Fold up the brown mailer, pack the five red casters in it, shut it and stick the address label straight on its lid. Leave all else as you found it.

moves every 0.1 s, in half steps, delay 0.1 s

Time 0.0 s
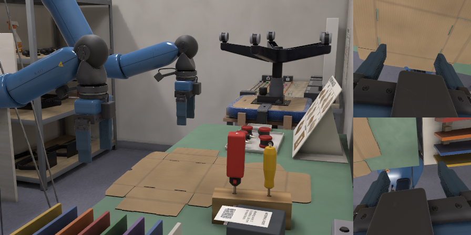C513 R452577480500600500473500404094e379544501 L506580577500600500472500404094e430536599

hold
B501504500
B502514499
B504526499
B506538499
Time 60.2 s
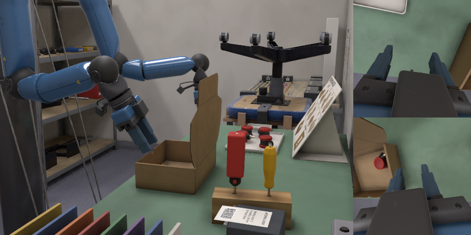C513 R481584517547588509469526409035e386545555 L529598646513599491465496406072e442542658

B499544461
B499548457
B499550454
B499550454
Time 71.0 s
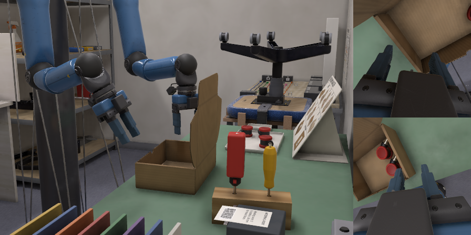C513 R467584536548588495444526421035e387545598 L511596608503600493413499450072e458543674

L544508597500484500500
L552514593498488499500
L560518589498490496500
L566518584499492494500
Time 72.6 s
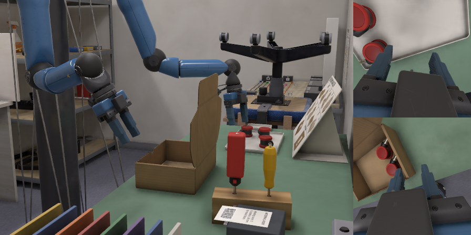C513 R467584536548588495444526421035e387545598 L567607683514598486425502434072e479539690

L540508561500494497500
L523504536
hold
L500498500500500500500
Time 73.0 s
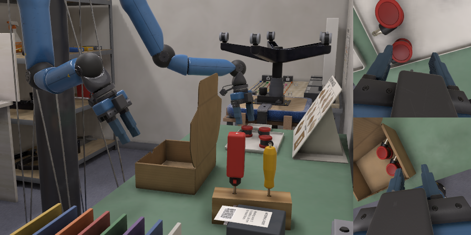C513 R467584536548588495444526421035e387545598 L573608691516598486427502432072e485536693

hold
L500500500
L506510512
L516522526498498499500
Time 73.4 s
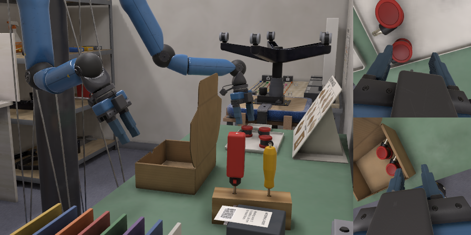C513 R467584536548588495444526421035e387545598 L573609692516598486427502432072e486536693

L517534524
L511544515497498500500
L505538506
L500526500
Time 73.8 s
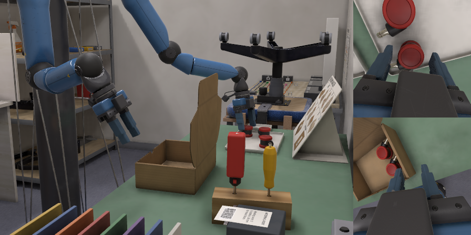C513 R467583536548588495444526421035e387545598 L576616696516598484428500431072e491533695

L498512499500500500500
hold
hold
L500500500500500500468
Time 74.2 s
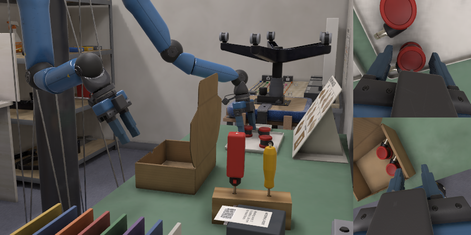C513 R467584536548588495444526421035e387545598 L576619695516597484428500431072e493532695

hold
L500500500
hold
hold
hold
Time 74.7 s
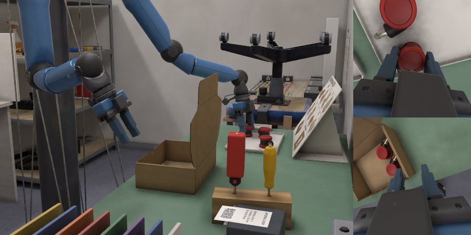C513 R467584536548588495444526421035e387545598 L576619695516597484428500431049e494531695

hold
hold
L500476500500500500490
L496452495
L481440472500498503500
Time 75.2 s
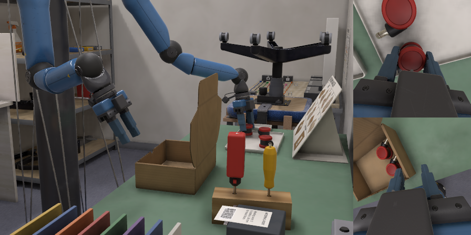C513 R467584536548588495444526421035e387545598 L576615695516597484428500431049e493532695

L463440449499496504500
L449460430499494504500
L440482418498494506500
L437492413498494506500
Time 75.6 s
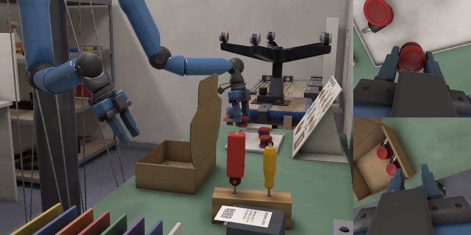C513 R467584536548588495444526421035e387545598 L567605683514598485430499428049e482538691

L435494415498492503500
L434494416498492503500
L433490418498494503500
L434486421499494502500
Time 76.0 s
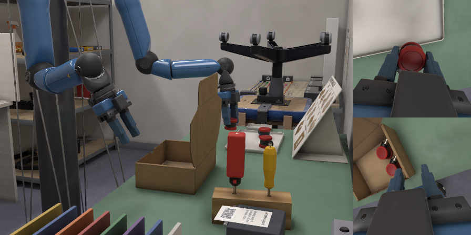C513 R467584536548588495444526421035e387545598 L553603665512598485435496424049e468542686

L432482423498494499500
L432478423498494499500
L434478421498494499500
L437478419498494499500
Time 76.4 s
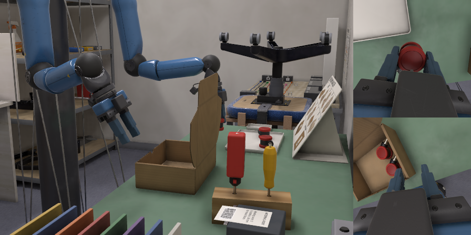C513 R467584536548588495444526421035e387545598 L538599648514598485439497421049e457545685

L440478418501496498500
L445480415500496500500
L449482410499494502500
L455484404
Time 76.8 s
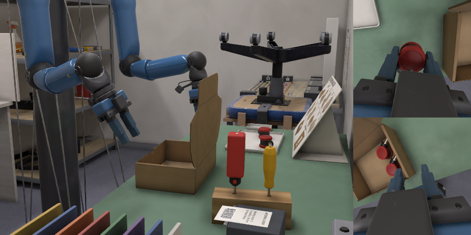C513 R467584536548588495444526421035e387545598 L525595629515598486442498419049e452545685

L459488402499496502500
L462492402499494502500
L467496401500494500500
L474504398498494499500
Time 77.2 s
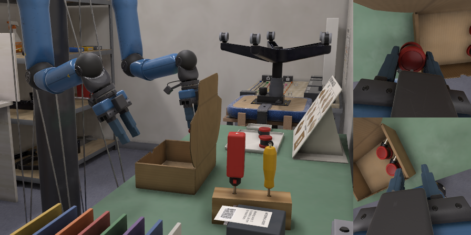C513 R467584536548588495444526421035e387545598 L515593608515598487445497416049e455544678

L483516400497494498500
L500540414498494496500
L515562434497494493500
L518574461499496494500
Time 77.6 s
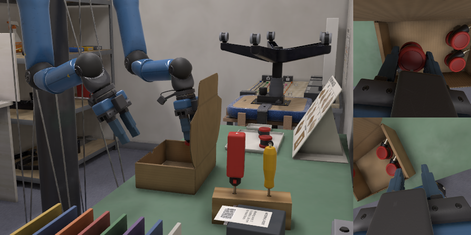C513 R467584536548588495444526421035e387545598 L513601586519597487450499413049e461540663

L515576486501500498500
L512564501500504500500
L508548506502504501500
L505532503
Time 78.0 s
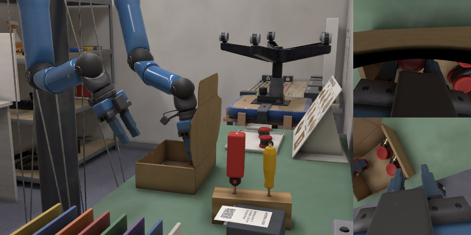C513 R467584536548588495444526421035e387545598 L516615584520597488449500414049e464538658

L503520502500502500513
L500510503
hold
hold
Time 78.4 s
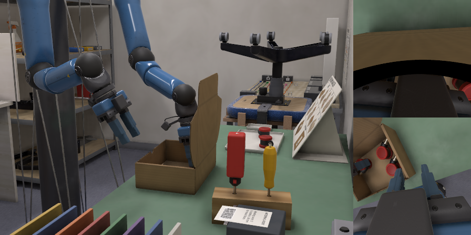C513 R467584536548588495444526421035e387545598 L516619585519597488448500414049e465537657

hold
hold
hold
hold
L500476500502500497500
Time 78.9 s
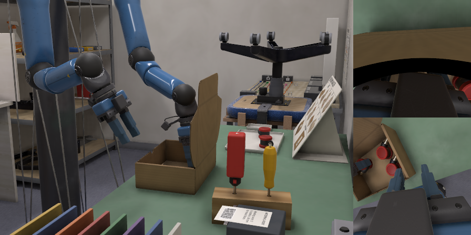C513 R467584536548588495444526421035e387545598 L516618585519597488448500414062e465537657

L498448503503502495510
L493424517
L491412537503500500500
L498422565504500501500
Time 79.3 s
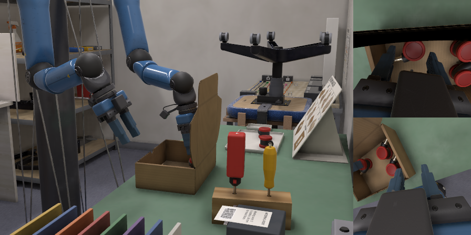C513 R467584536548588495444526421035e387545598 L515606587521597489447502415062e463539661

L509442587
L523470599504502501500
L532492604506504499500
L539506604507506497500
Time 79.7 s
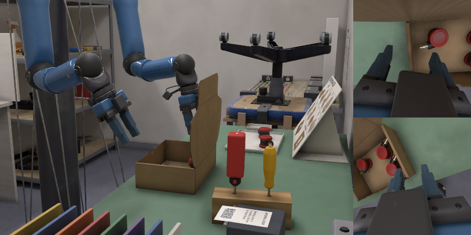C513 R467583536548588495444526421035e387545598 L519595606521597491446504416072e458543673

L543514602506506495500
L548520598505504496500
L555522595504504498500
L562526588
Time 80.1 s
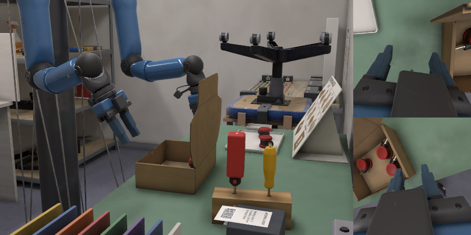C513 R467584536548588495444526421035e387545598 L529598628523597494443508418072e454545682

L572530575500500500500
L586530559498498503500
L596526544495496504500
L603518531493496500500
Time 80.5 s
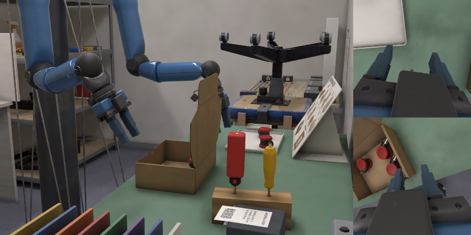C513 R467583536548588495444526421035e387545598 L549605644521597492443505418072e464543681

L606512526492496497500
L610506524491494491500
L607502525491494489500
L590502522494496488500
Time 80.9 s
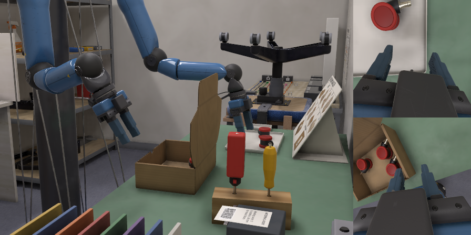C513 R467584536548588495444526421035e387545598 L570607649525596487446502416072e477539679

L569502517495498489500
L539502508
L513500502
hold
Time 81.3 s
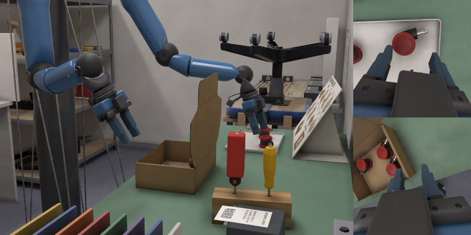C513 R467584536548588495444526421035e387545598 L582608652530594484447503415072e489534679

hold
hold
hold
L518508506497498498500
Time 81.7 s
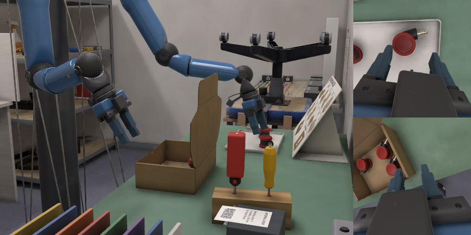C513 R467584536548588495444526421035e387545598 L582608652530594485447503415072e489534679

L536520508495498494500
L533534506495500497500
L519544504496500499500
L510538503
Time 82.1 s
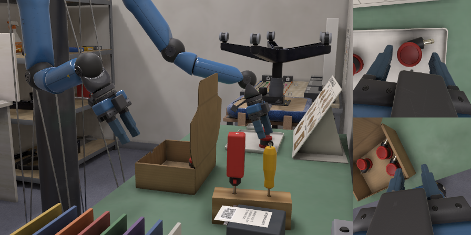C513 R467584536548588495444526421035e387545598 L588615653532593481448501415072e498528679

L502524501497498500500
L498510499
hold
hold
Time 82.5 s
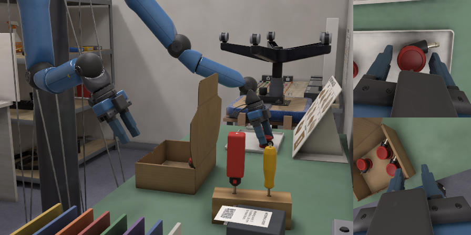C513 R467584536548588495444526421035e387545598 L589619653532593480449500414072e501526678

L500500500500500500468
hold
hold
hold
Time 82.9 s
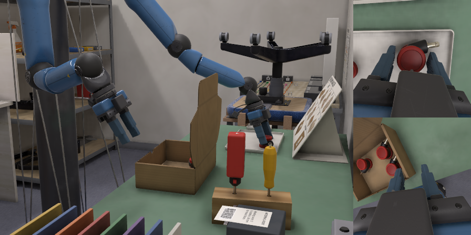C513 R467584536548588495444526421035e387545598 L589619653532593480449499414049e501525678

hold
hold
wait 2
L500476500
L493452500500498503500
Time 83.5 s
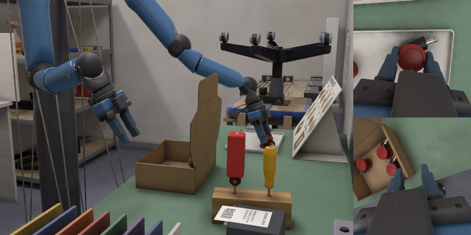C513 R467584536548588495444526421035e387545598 L589619653532593480449500414049e501525678

L465446495503504507500
L438448488506510509500
L416464484507518507500
L401482481508524506500
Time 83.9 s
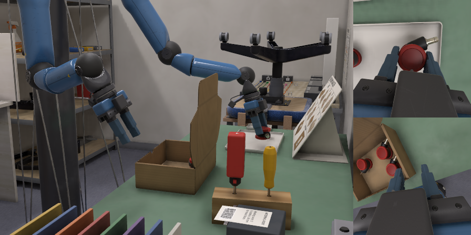C513 R467584536548588495444526421035e387545598 L582608652528594482446500416049e489534680

L395494479508526506500
L394498476508526506500
L395496472505528506500
L396492468504528505500
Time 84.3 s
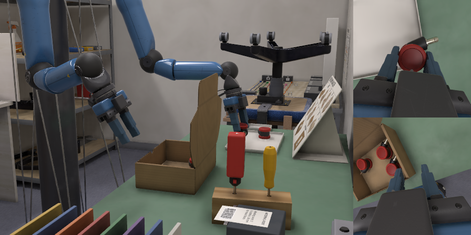C513 R467584536548588495444526421035e387545598 L556605647520597483430502429049e467543682

L399484463502528504500
L404478456499528504500
L412470445495526504500
L419464438493526503500
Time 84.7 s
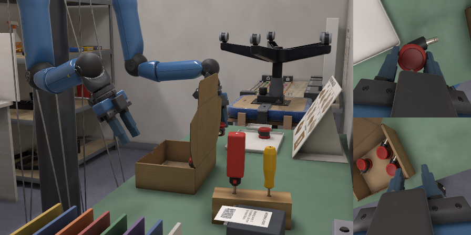C513 R467584536548588495444526421035e387545598 L537602640515597481418502443049e456545685

L428462429490526500500
L435466419488524499500
L438474412487524498500
L441482407487524498500
